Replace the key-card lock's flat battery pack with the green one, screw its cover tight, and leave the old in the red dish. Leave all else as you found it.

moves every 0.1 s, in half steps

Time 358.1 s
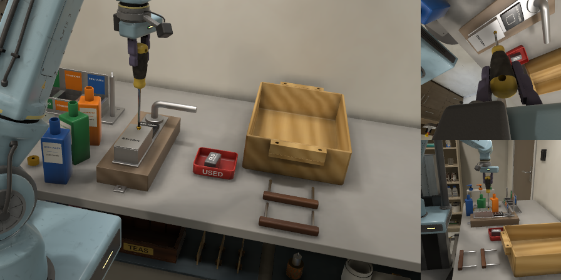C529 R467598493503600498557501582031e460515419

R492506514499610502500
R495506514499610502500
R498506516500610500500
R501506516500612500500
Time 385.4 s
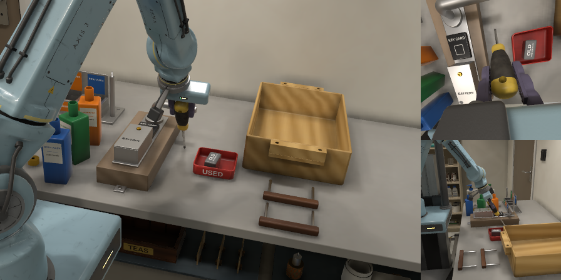C529 R490627496505593537599501486032e469521423

R499510492451500507504
R499508492453500508500
R499508492451500507500
R499508492451500507500
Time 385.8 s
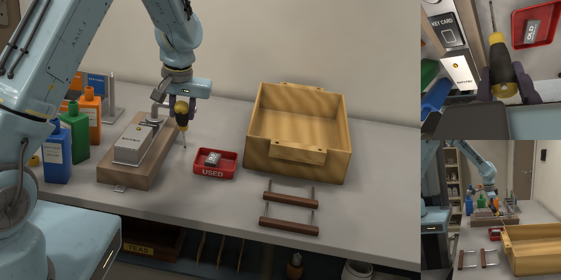C529 R490629494500600503599501486032e466525434

R499506492451500507500
R499504492453500508500
R499504492453500508500
R498506489458500507500
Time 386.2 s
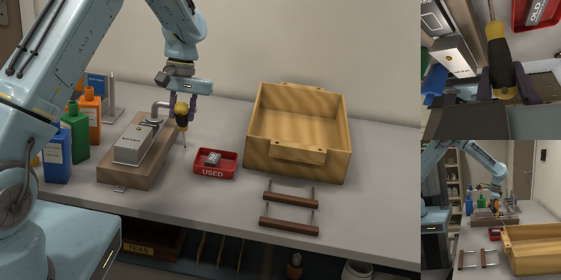C529 R490629492495595469599501486032e466535445

R497514480469500505500
R494526471489502502500
R492538463508502499500
R493548458520500497500
